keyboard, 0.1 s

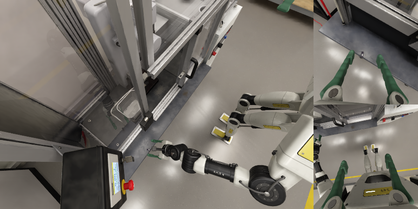R 461 328 533, 2 100 -2, 60 0 80, 124. L -38 969 90, -58 80 15, 25 0 97, 75. Camera 1661, -1 93 38, 100 1 0

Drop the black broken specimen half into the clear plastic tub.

L> a5 f8 s2 q1 x40
